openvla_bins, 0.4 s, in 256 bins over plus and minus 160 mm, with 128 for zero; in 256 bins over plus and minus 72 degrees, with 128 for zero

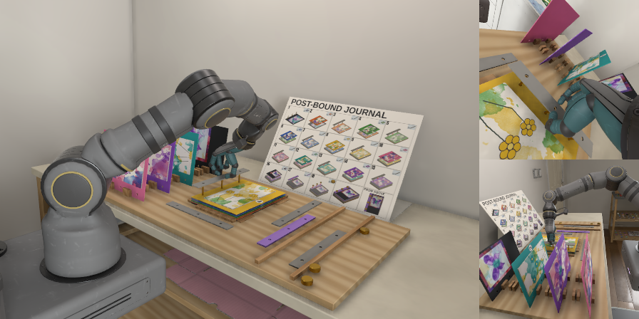R -47 50 1112, -6 96 27, -82 -20 53, 8, tips 16 22 92, 15 54 92, 5 33 55. Base. Camera 1254, 5 -96 -28

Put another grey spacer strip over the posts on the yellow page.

127 130 129 128 128 128 0 128 128 128 128 128 128 128 128 128 128 128 128
